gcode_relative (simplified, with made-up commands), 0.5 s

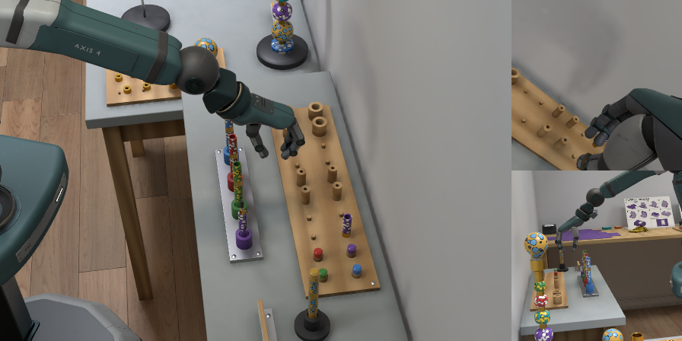R 564 178 148, 5 1 -100, 95 30 5, 21, tips 15 29 125, 23 65 126, 6 65 125. Base. Camera 835 -831 1210, -20 65 -73, 96 27 -2

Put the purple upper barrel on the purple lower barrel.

G91 G1 X100.1 Y-23.8 Z-46.4 A-0.8 B2.9 C-4.9 S20.4
